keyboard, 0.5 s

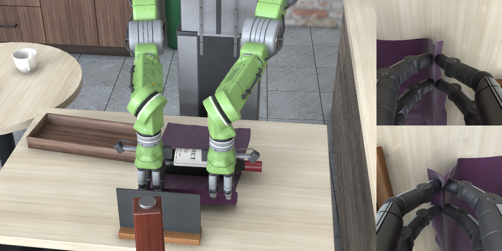R -113 1015 1250, 0 100 -1, 15 1 99, 0, tips 18 -4 147, 18 12 147, -18 11 147, -18 -4 147. L 62 1017 1227, 0 100 -1, -15 -1 -99, 0, tips 19 2 147, 18 -14 147, -18 -12 147, -18 2 147. Base. Camera 1069, -1 55 84, 100 2 0

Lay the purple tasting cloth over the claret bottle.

R> d12 r58 w81 L> d12 r58 w80
